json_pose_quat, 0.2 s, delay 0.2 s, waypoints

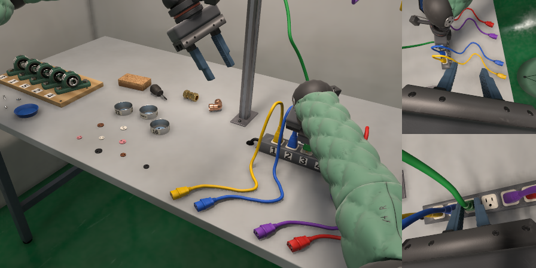R 944 233 73, 40 36 -84, 58 -81 -7, 21. L 692 276 300, 39 -39 -84, -92 -24 -31, 46. Camera 383 -368 606, 32 77 -56, 92 -38 1
{"right": {"position": [0.944, 0.233, 0.073], "rotation": [0.118, -0.917, -0.283, -0.257], "gripper": 0.021}, "left": {"position": [0.692, 0.276, 0.300], "rotation": [0.026, 0.735, -0.615, 0.284], "gripper": 0.046}}

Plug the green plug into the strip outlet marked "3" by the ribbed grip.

{"right": {"position": [0.947, 0.234, 0.050], "rotation": [0.118, -0.918, -0.282, -0.253], "gripper": 0.000}, "left": {"position": [0.694, 0.277, 0.299], "rotation": [0.027, 0.735, -0.615, 0.285]}}
